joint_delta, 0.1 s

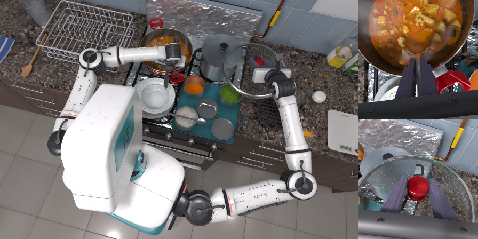R joints 106 56 -91 88 -90 48 11, 681 -254 304, 74 35 -57, 42 -91 0, 43. L joints 97 17 -95 77 -105 93 77, 598 131 131, 30 26 -92, 34 -93 -15, 10. Torso joints 405. Base. Camera 8 -163 1093, 35 12 -93, 41 -91 4

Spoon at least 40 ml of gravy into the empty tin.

R501505500508496498505490 L518523478597454492590490 T503
